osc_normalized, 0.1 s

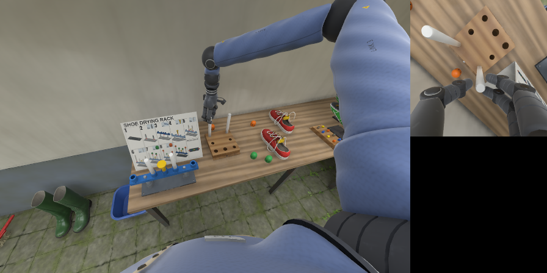R 792 -164 198, 0 0 -100, -78 63 0, 23, tips 0 -24 176, 15 24 178, -15 18 176. Base. Head -10 47. Camera 136 -19 763, 66 -11 -74, -17 -99 0

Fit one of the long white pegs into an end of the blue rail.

[0.000, 0.000, 0.000, 0.000, 0.000, 0.000, 0.69, 0.000, 0.000, 0.000, 0.000, 0.000, 0.000, 0.000, 0.000, 0.000, 0.000, 0.000, 0.000, 0.000, 0.000]
